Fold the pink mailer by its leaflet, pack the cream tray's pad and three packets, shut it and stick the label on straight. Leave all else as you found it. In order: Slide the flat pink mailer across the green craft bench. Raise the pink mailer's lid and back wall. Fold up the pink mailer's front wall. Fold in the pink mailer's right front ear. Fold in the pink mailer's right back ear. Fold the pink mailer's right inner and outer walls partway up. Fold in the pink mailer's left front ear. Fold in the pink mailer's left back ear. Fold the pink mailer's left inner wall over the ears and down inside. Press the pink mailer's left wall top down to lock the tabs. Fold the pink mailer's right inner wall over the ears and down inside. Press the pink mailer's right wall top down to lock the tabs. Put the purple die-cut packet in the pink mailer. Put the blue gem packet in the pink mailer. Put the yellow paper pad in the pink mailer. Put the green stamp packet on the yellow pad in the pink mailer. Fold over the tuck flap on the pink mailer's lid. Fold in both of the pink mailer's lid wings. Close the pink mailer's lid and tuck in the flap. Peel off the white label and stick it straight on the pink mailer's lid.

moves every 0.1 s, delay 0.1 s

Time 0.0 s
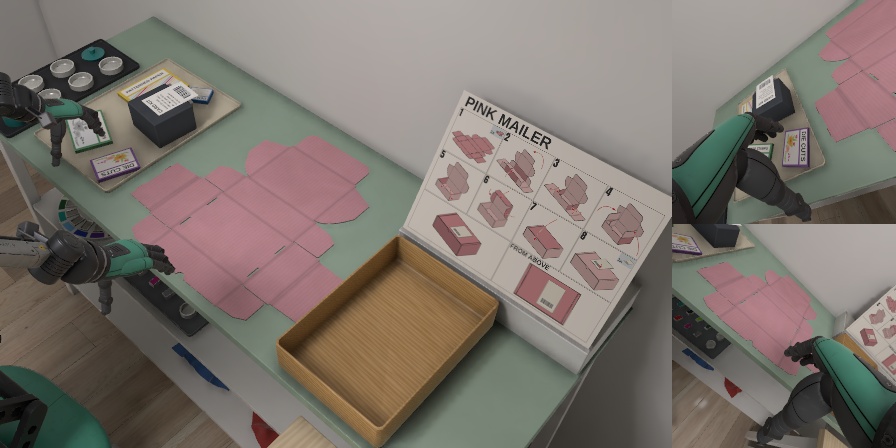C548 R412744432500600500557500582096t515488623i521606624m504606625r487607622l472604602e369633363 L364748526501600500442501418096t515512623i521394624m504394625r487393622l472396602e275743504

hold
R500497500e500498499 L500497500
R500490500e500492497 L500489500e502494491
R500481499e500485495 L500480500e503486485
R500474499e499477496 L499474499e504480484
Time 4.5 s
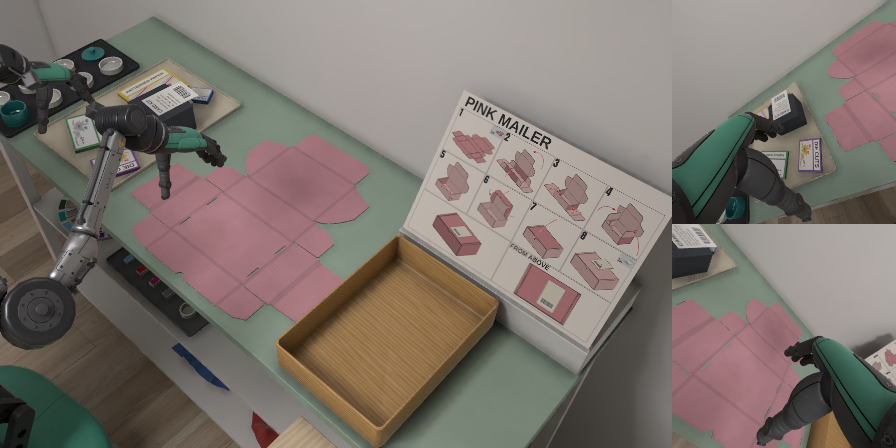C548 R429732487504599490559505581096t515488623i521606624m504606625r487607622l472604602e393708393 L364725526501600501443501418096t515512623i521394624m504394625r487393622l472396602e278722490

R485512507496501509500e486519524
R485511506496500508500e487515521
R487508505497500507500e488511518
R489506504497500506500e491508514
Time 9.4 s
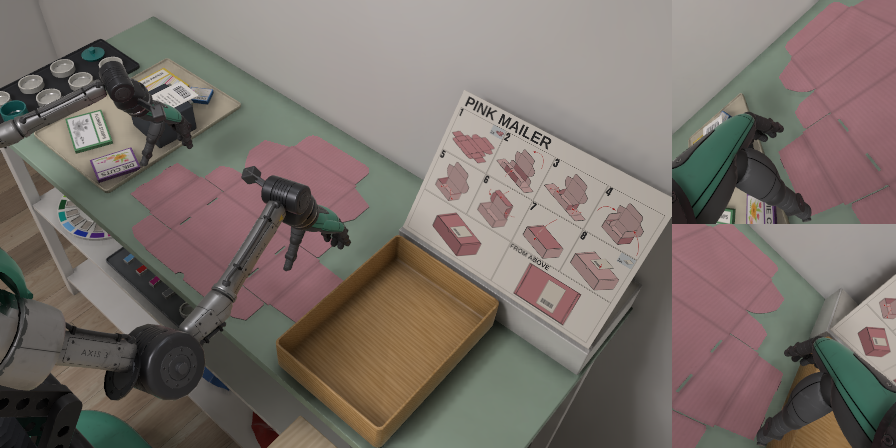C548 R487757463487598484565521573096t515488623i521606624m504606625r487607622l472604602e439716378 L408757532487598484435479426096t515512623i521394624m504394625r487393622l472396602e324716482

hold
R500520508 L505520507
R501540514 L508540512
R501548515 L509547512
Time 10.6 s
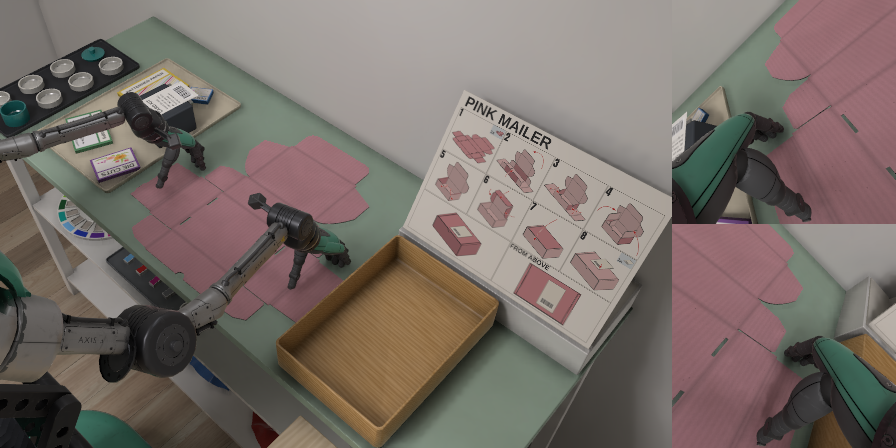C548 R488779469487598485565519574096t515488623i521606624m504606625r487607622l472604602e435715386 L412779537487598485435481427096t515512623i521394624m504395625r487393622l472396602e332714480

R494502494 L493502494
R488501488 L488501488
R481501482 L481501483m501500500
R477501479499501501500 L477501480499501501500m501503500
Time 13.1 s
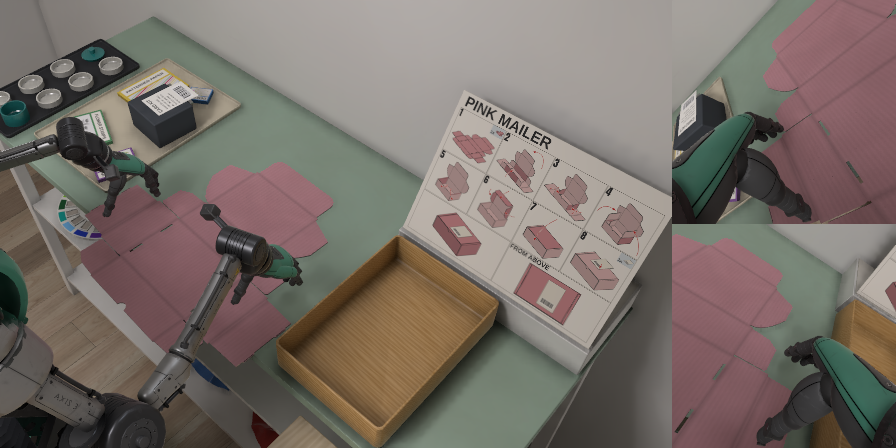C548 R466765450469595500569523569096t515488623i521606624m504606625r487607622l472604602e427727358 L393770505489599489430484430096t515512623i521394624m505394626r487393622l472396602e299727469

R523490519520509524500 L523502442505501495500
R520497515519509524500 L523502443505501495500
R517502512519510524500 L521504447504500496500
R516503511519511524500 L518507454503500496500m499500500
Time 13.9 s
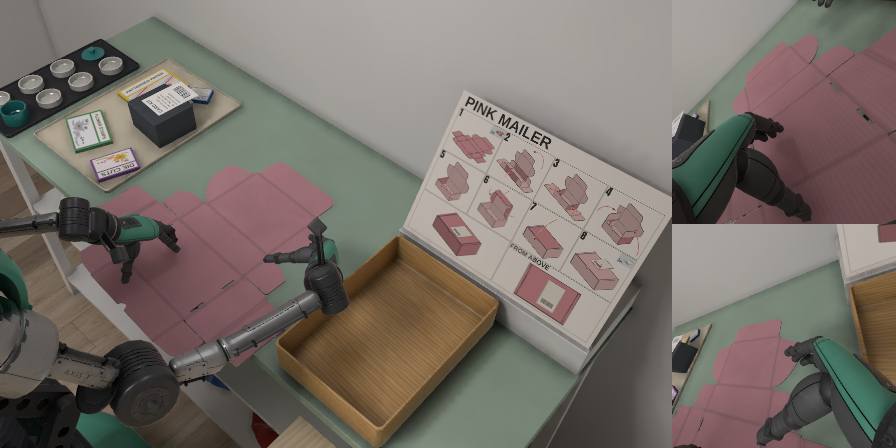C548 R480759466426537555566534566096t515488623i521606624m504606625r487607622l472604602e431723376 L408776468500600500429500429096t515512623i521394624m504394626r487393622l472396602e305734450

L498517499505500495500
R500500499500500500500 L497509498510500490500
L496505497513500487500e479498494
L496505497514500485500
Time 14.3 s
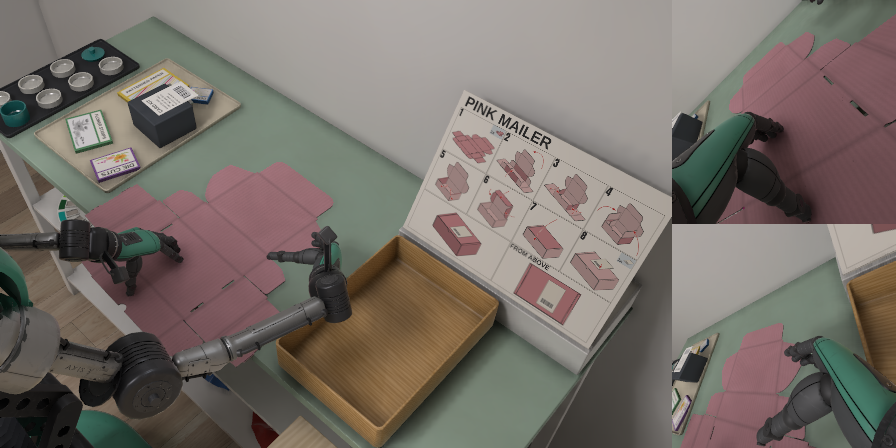C548 R480759466425535556566534567096t515488623i521606624m504606625r487607622l472604602e431723376 L408782468507600507430510430096t515512623i521394624m504394626r487393622l472396602e301735449

L497506498515500485500
L497507498515500485500m501500499
L498507498515500485500
R498500502 L498507499514500485500
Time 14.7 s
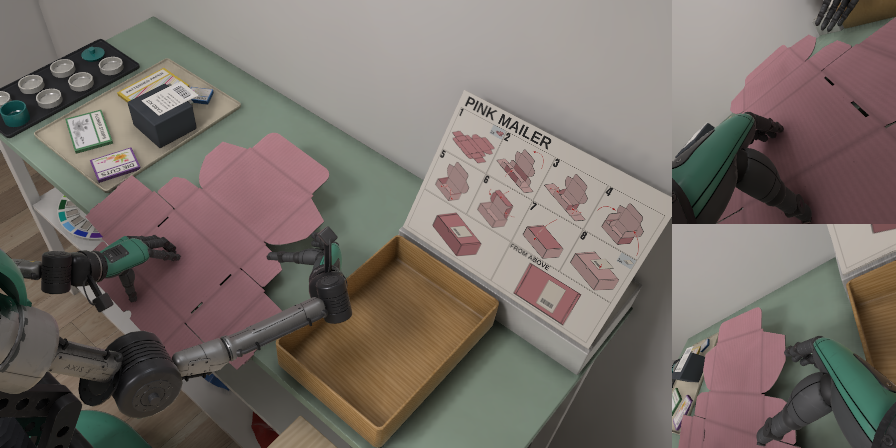C548 R480759466425535556566534567096t515488623i521606624m504606625r487607622l472604602e431722376 L408783467529591529436541435096t515513623i521394624m504393625r487393622l472396602e293734443

R491500510 L499505499509500490500
R483501518 Lt501498501m500500501
R478501523e492506500 Lm500501501
R476501524e494505498 L501502502
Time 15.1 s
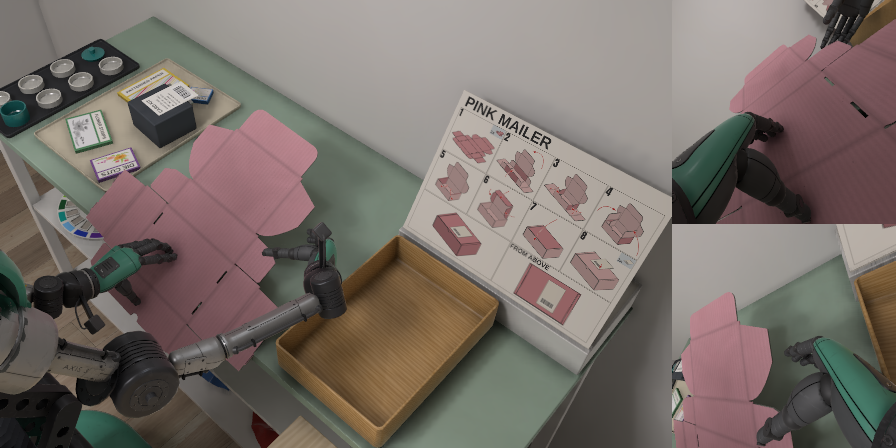C548 R475759471425535556566534567096t515488623i521606624m504606625r487607622l472604602e428724377 L407784467539584539441555441096t514513623i521394624m504393625r487393622l472396602e292734442

R477502523e496503497
R479501522e496502501 Lm500502501
R487501514e497501501
R494500507 Lt502499500
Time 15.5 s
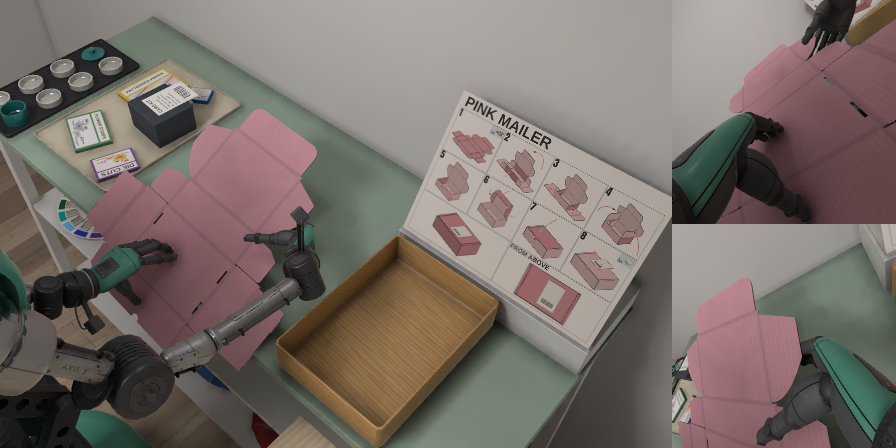C548 R466760480425535556566534567096t515488623i521606624m504606625r487607622l472604602e427725377 L407784466539584539441555441096t514512623i521394624m504392625r487393622l472396602e292734442

Lm501503501
hold
L501502502499500502500t502499501
L501500503494500507500m501504501
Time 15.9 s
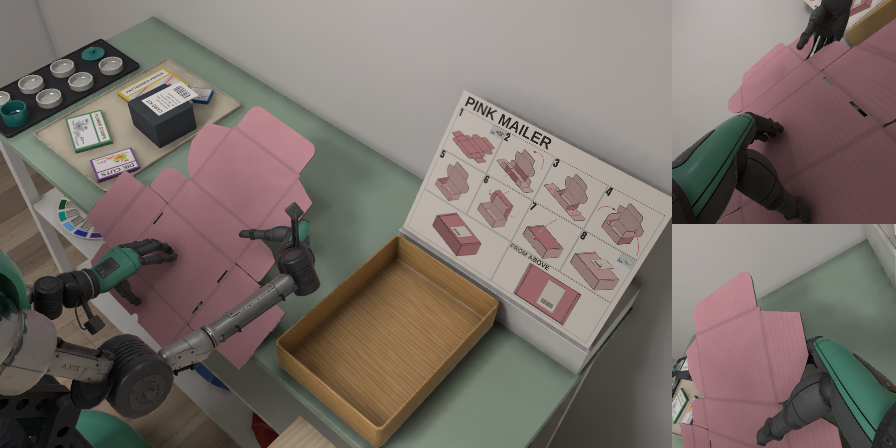C548 R466760481425535556566534567096t515488623i521606624m504606625r487607622l472604602e426725377 L407784467539584539441555441096t515513622i521394624m504392625r487393622l472396602e292734442

L502498504488500512500t502498501e505500506
R501500500 L503498504484500515500e509501510
R501499500 L503499504484500516500e514501512
R500497499 L503500504484500516500m501504502
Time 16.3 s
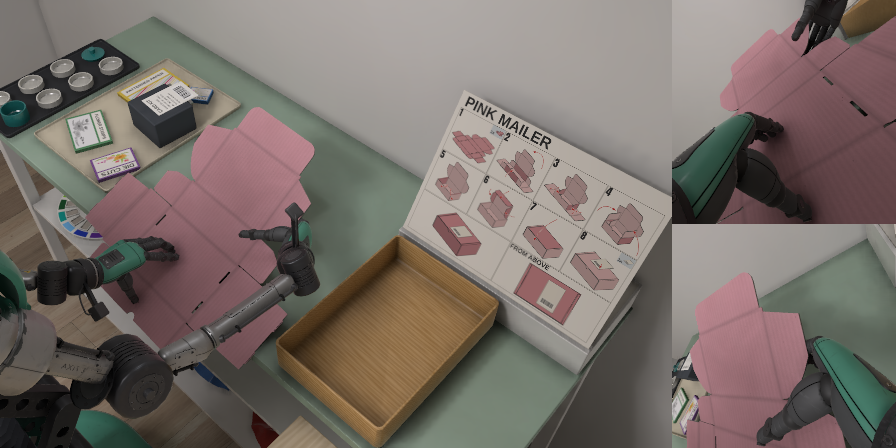C548 R466760480425535556566534567096t515488623i521606624m504606625r487607622l472604602e426725377 L408783467528592528435539435096t516512623i521394624m504393625r487393622l472396602e294734443

R499493498 L503501504483500517500
R499492497 L503503504482500518500
R498489495 L502504503483501517500t500499500m501504502
R490477491498499497500 L501505501488501512500
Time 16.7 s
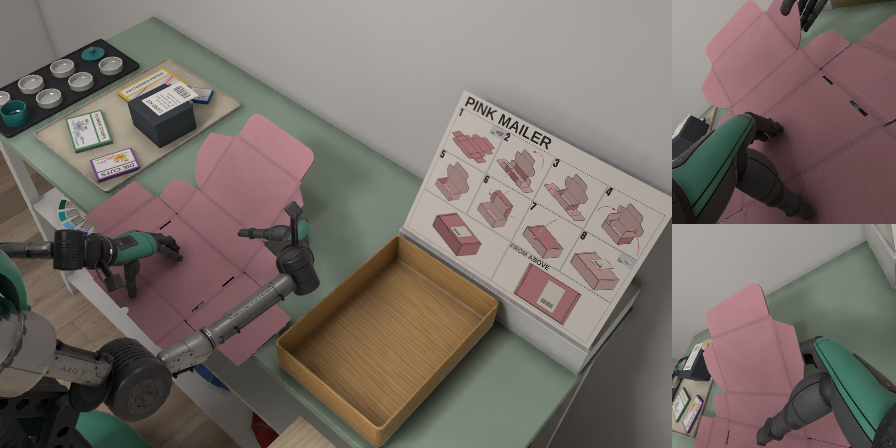C548 R465758479425535556566534566096t515488623i520607624m504606625r487607622l472604602e426725376 L408782468508599508430511429096t516512623i521394624m504393625r487393622l472396602e301735447

R481465485498498494500i501498501
R473463478500497489500 Lt499501500
R469469473504497486500i502498501
R466476470506497484500 Lt499501500
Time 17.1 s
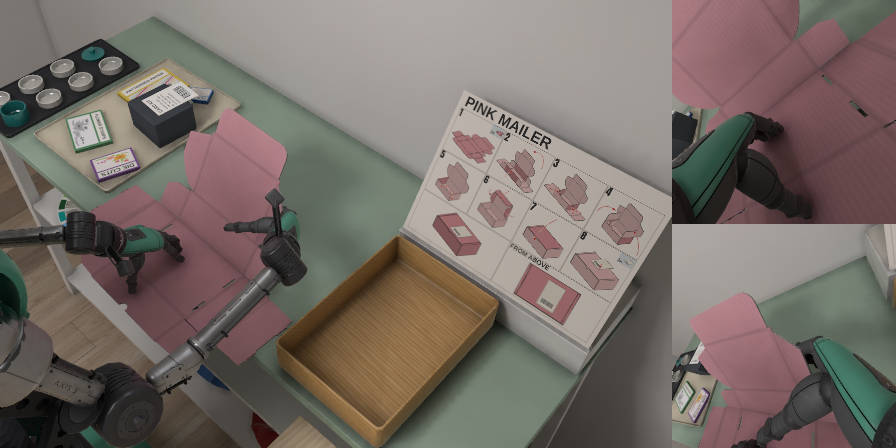C548 R458745472429544555569527567096t515488623i520606624m504606625r487607622l472604602e421730361 L409781468500600501430501429096t516511623i521394624m503393625r487393622l472396602e305735449

R465482468507497484500 L498508499
R463488466507497484500
R462494465506498485500
R461503465506499485500 Lm502505502
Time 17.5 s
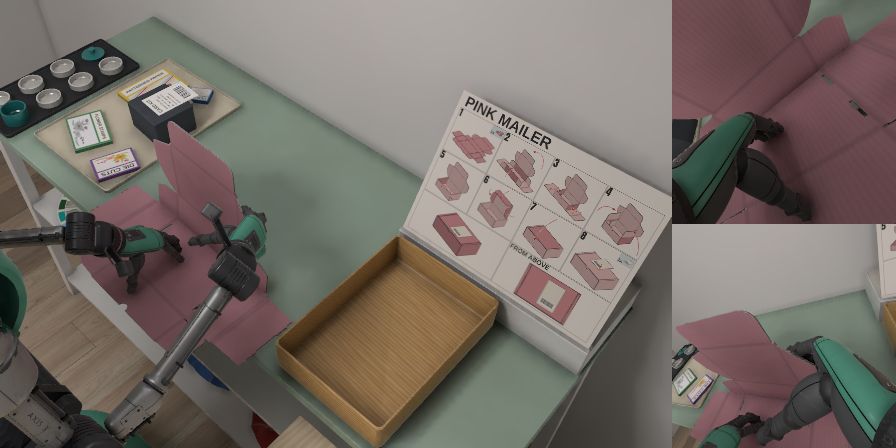C548 R446739460438553558571507570096t515488623i522606624m504606625r487607622l472604602e412732347 L409781468500600501430501429096t515512623i521394624m504393625r487393622l472396602e305735449

R462511465506499485500i500498501e453491453
R463520466506499485500e451485454
R465525467506500486500 Lm502505501
R470529471506501487500i499499500
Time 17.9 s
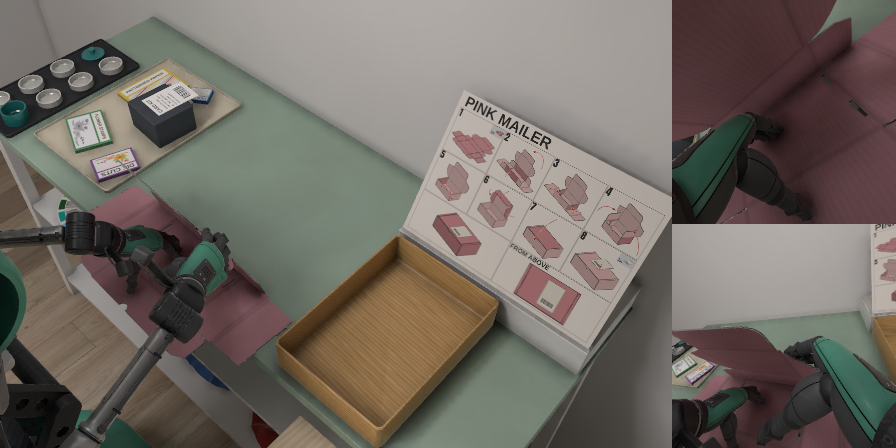C548 R429744443453562563570483569096t515488623i522605625m503607625r487607622l472604602e389727323 L409781468500600501429501429096t515512623i521394624m504393625r487393622l472396602e305735449

R478525479504501490500i499500500m501499501
R500504501500499500500i499501500
R522481522496498510500i500502500 Lm502506502
R537471535494498516500
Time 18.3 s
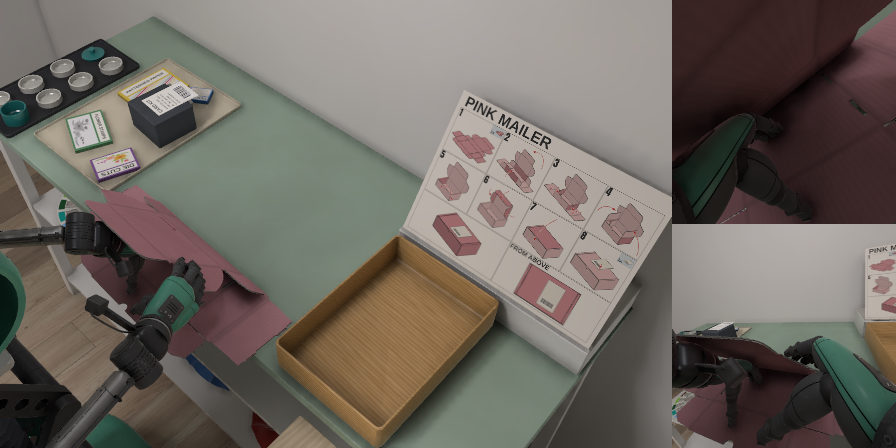C548 R424749439458563565569475568096t515488623i521605624m504607626r487607621l472604602e388725321 L408781468500600501430501429096t515512623i521394624m504392624r487393622l472396602e305735449

R541474538493499517500m500499500 Lm502507503
R543482540493500517500 Lm502507503
R543491540492500518500e548510556
R543501540493501518500
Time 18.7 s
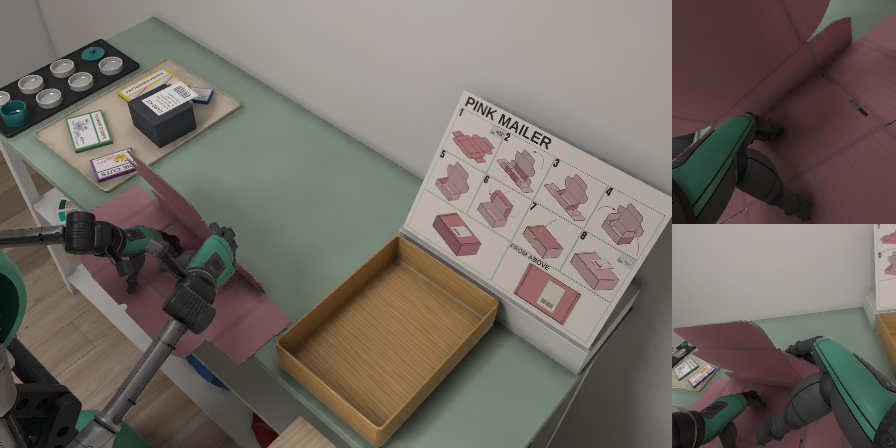C548 R438740452444557560571495571096t515488623i521606624m505606626r487607622l472604602e403732336 L409781468500600501430501429096t515512623i521394624m504393625r487393622l472396602e305735449

R543509540493502518500 Lm501507502
R541518538493502516500
R538525535494502513500
R532532528
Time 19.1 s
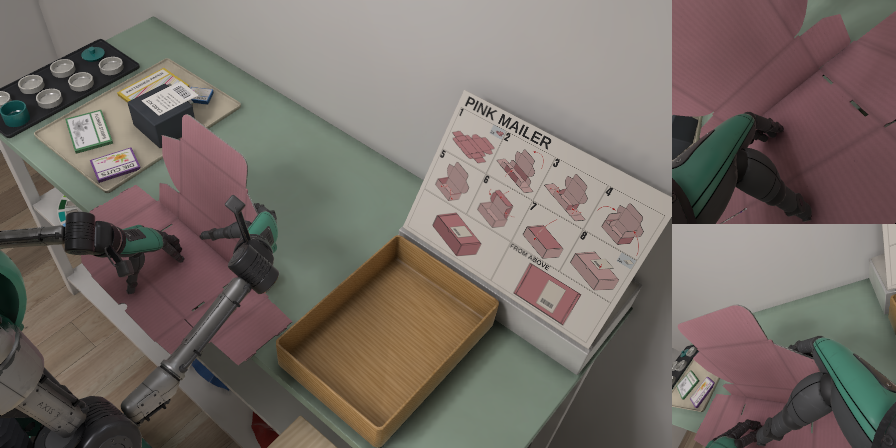C548 R456743470429546554568523569096t515488623i521606624m504606626r487607622l472604602e422729363 L409781468500600501430501429096t515512623i521394624m504393625r487393622l472396602e305735449

R525535521500501499500
R514525512500501496500
R505512504
R501503500500501498500
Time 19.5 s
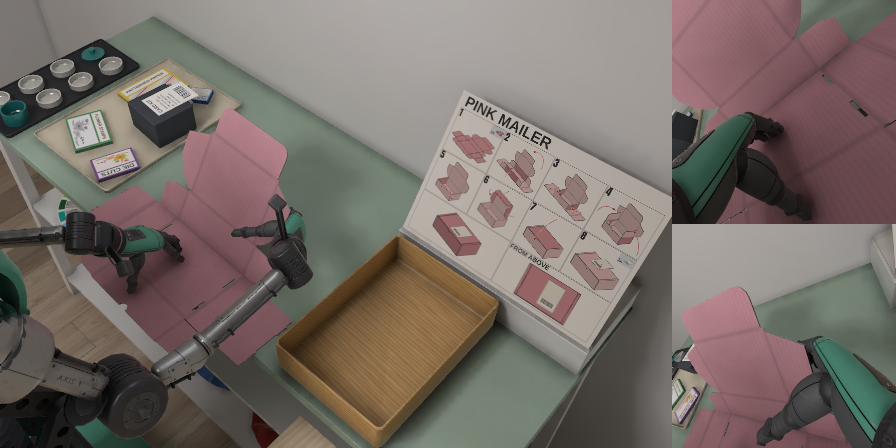C548 R464754477428545554568525569096t515488623i521606624m504606626r487607622l472604602e425727371 L409781468500600501430501429096t515512623i521394624m504394625r487393622l472396602e305735449

hold
hold
hold
hold
R501501501
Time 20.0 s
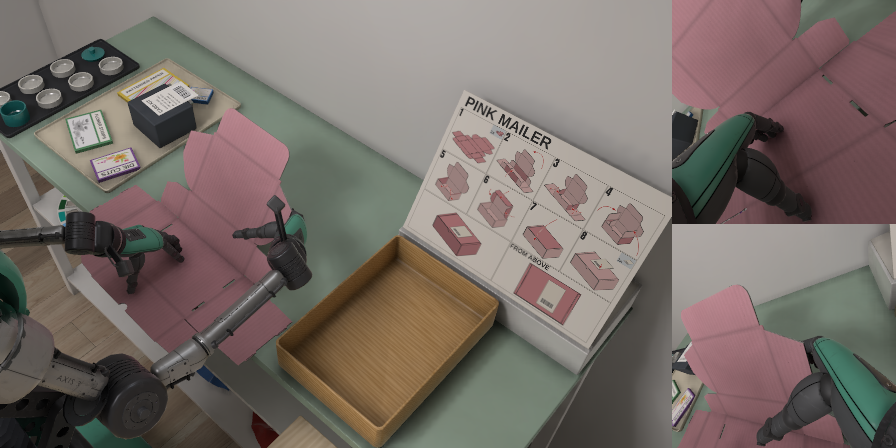C548 R464754477430546554569524569096t515488623i521606624m504606626r487607622l472604602e425727370 L409781468500600501429501429096t515512623i521394624m504393625r487393622l472396602e305735449

R502501501
hold
R501501501 Lm502507502
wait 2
R518501484497498493500t500505502i500490502m500495500r500494500l500496502 L498497499496503503500
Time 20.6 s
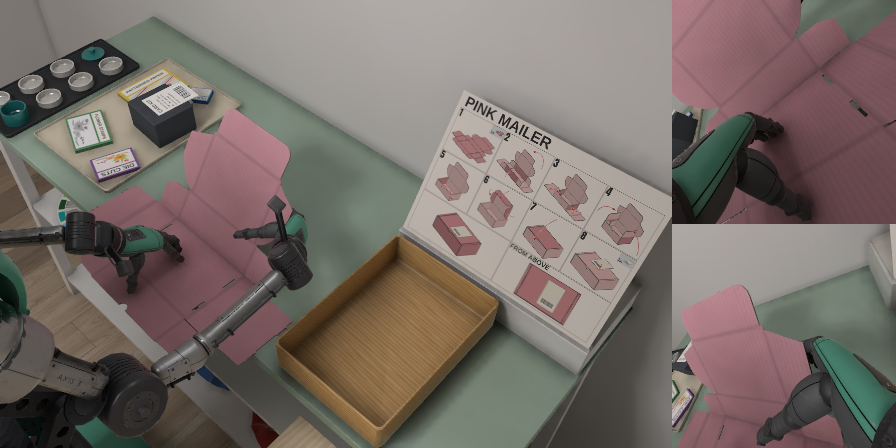C548 R464755477430546554569524569096t515488623i521606624m504606626r487607622l472604602e425727371 L409781468500600501430501429096t515512623i521394624m504393625r487393622l472396602e305735449

R534502468495497485500t500511502i500484502m500489500r500489500l500492504 L498488501496507503500
R533501458495496481500t500512501i500485501m500489500r500488500l500492504 L498487506498516502500
R515501458495494480500t500512501i500489500m499489500r500488500 L498491510499525501500m499497499
R491499458496493480500t500507500i500490500m499489500r500488500l501494503 L498496513499530500500m498494498e488485539
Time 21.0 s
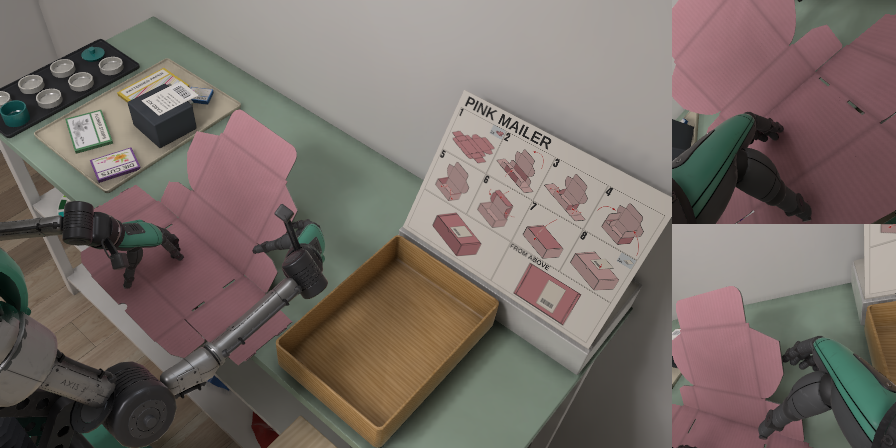C548 R474756467437559549570516570083t515496625i521592626m505597626r488597622l472598606e429726365 L408778469498600499422498437096t515512623i521394624m506400627r487393622l472396602e304734453

R470497458497493479500i500489500m500488500r500488500l501491503 L499497515499532499500
R457497457498492479500t500502498i500491500m500488500r500488500l500489502 L501498516499533499500
R453497457498491479500t500507499i500496500m500495500r500495500l500492501 L503498515499533499500
R452498457498491480500t500510500i500498500m500495500r500495500l500495500 L505498515499532499500
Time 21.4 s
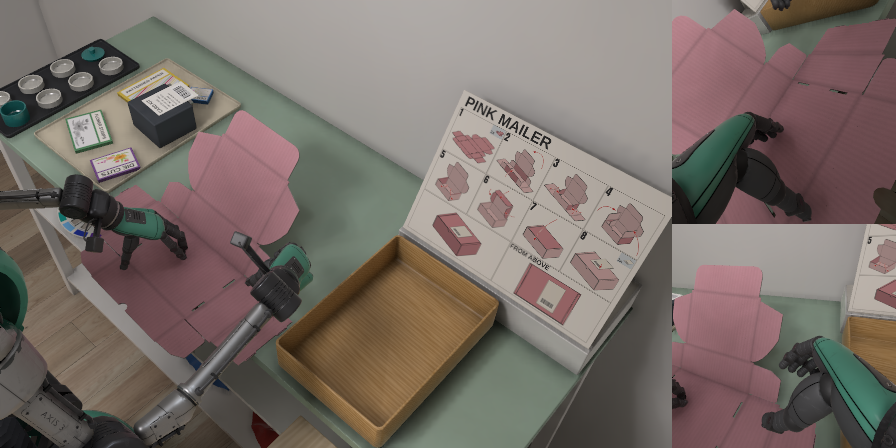C548 R467756449454579541565499576062t515504625i521579626m504583626r488582622l473587609e422728344 L408777474498600500403498476096t515512623i521394624m504394625r487393622l472396602e300727468

R451499457498491480500t500511500m500496500l500495500e460489446 L507499515499532499500
R450501461499492480500t500505500i500495499m500496499 L510498516499533499500
R448505468501492479500t500500499i500499500m500498500l500498500 L511498516499533498500
R445512480505492479500t500500499l500499500 L513498514499533498500
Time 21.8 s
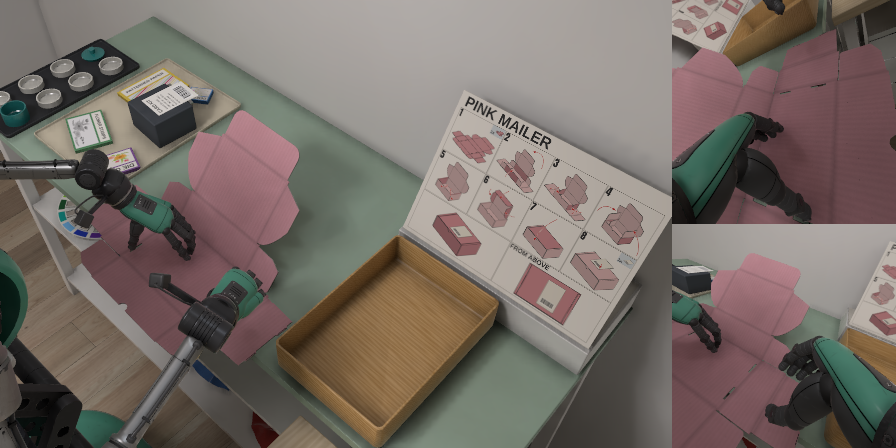C548 R446756429478591535552481583046t515515625i521575625m504577625r488578622l472580609e401722316 L411777481498600500404498527096t515512623i521394624m504394625r487393622l472396602e308718481

R443519491509492479500t500502500i500502500 L514500512499532499500
R443524500512493478500 L514504510499528499500
R444528504513493479500 L512510507499523499500
R450535507513495482500 L507517504500514499500
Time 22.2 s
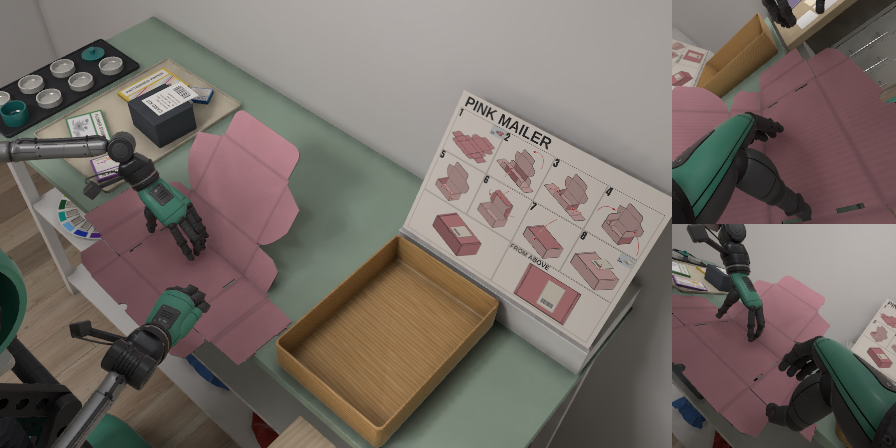C548 R427762426500590543536460584046t515516624i521577625m504577626r488578622l472579609e387716308 L416777485500600500421500561096t515512623i521394624m504394625r487393622l472396602e319715484

R458541510513496486500 L503520501
R469547513513498491500 L500515500
R479549514512499495500
R491533510508499498500 Lm499499501
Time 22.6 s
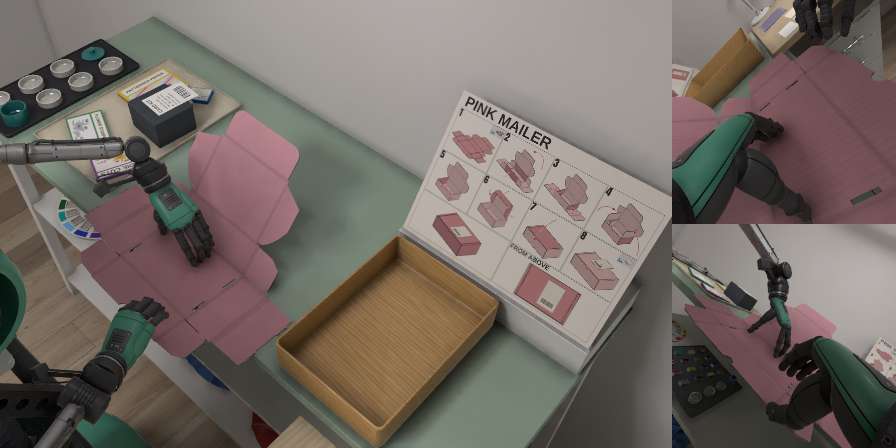C548 R410778431516579559520439576045t515517624i521577625m504577626r488578622l472579609e386717310 L418782486502600499429502570096t515512623i521394624m505395624r487393622l472396602e326715482

R498513505 L499509500501500503500m499499502
Lm499498502
L498509500
hold
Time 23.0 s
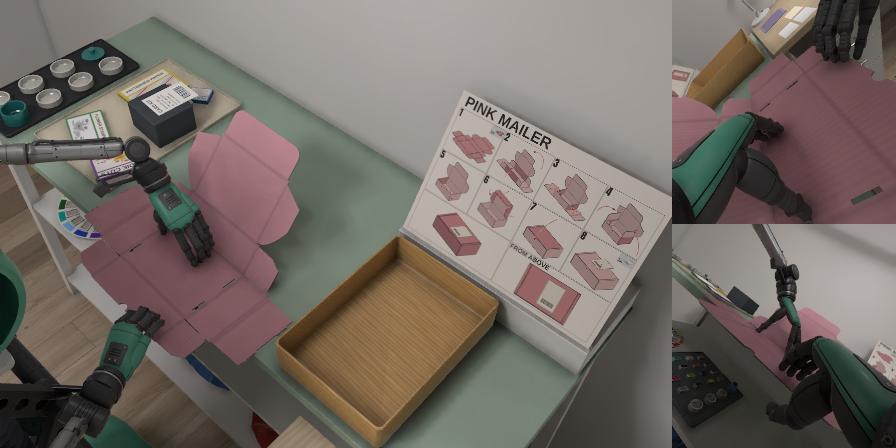C548 R407786434517574565518433572045t515517624i521577625m504577626r488578622l472579609e390721315 L418782486503600499429503571096t516512623i521394624m505395625r487393622l472396602e326715482

Lm498497501
R503500501
Lt499500500
hold
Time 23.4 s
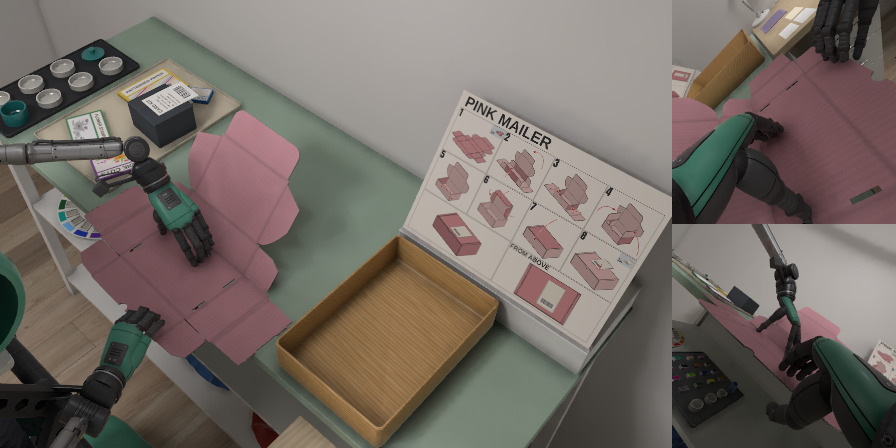C548 R407786434517574565518433572045t515517624i521577625m504577626r488578622l472579609e390721315 L418782486503600499429503571096t515512623i521394624m505395625r487393622l472396602e326715482

hold
Lm498496501
Re488501501
R501500501e482501502
R501500501e481501503
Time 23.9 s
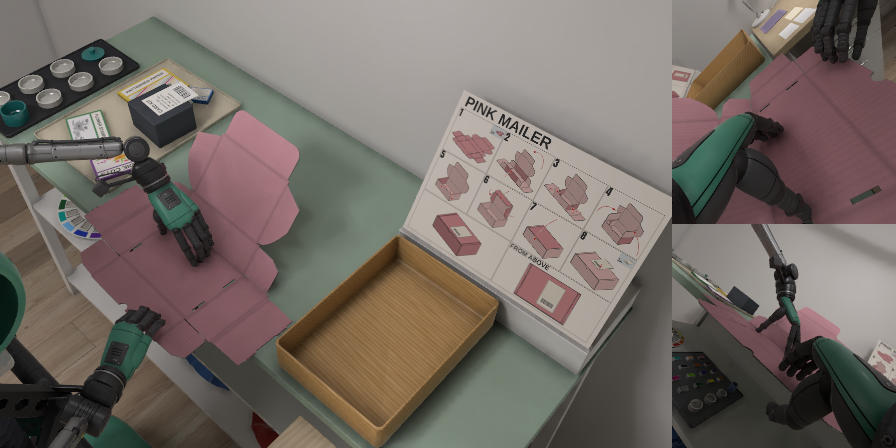C548 R407786434517574565518433572045t515517624i521577625m504577626r488578622l472579609e389721315 L418782486503600499429503571096t515512623i521394624m504395625r487393622l472396602e326715482

Re483500503 Lm497495501
R501500501e483500504
Re484500504
R502500502e486501505
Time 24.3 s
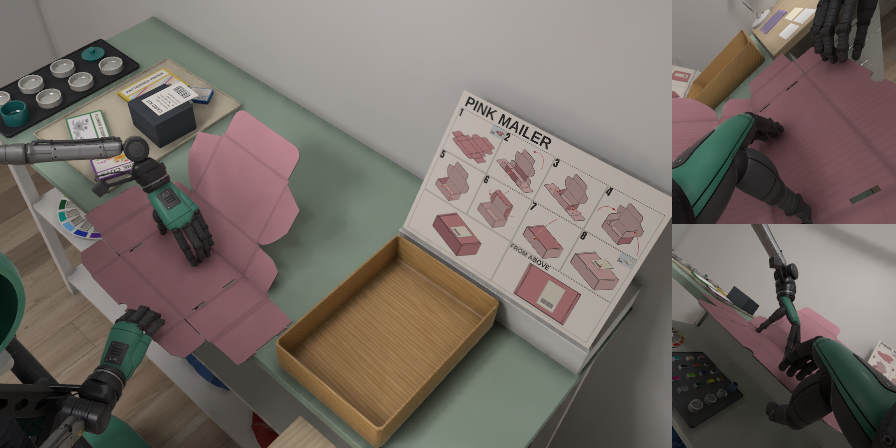C548 R407786434517574565518433572045t515517624i521577625m504577626r488578622l472579609e381721316 L418782486503600498429503571096t515512623i521394624m504394626r487393622l472396602e325715482

R505500510e494506509
R508500519
R510501525 Lm498495500
R510498523 Lm498494500
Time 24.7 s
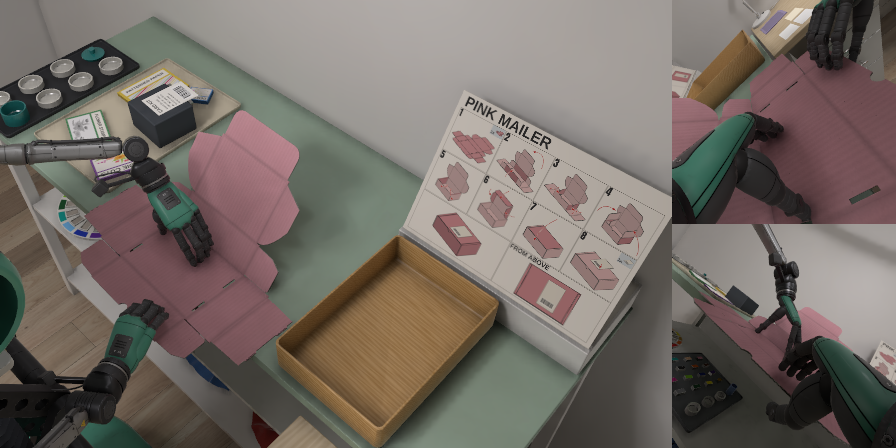C548 R409786439517574565518433572045t515517624i521577625m504577626r488578622l472579609e379723319 L418782486503600498429503571096t515512623i521394624m504394626r487393622l472396602e325715482

R507485515497500501500
R503472508493501502500
R505466509488505504500
R511466514483510505500
